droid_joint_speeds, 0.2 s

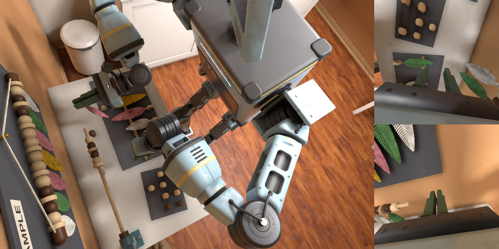R joints 131 25 -122 125 -163 93 -59, 560 -114 230, 97 -8 -24, -8 -100 -1, 5. L joints 122 34 -99 120 -101 80 -13, 454 106 148, 26 -3 -97, 95 -19 26, 36. Torso joints 435. Base. Camera 549 265 919, -34 -22 -92, -84 51 19

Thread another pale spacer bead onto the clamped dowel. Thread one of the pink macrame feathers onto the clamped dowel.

[0.13, -0.81, -0.36, -0.51, -0.02, 0.19, 0.52, 1.00, -0.28, 0.29, -0.21, -0.10, 0.29, -0.08, -0.61, 0.68, 0.003, 0.000, 0.000, 0.00]
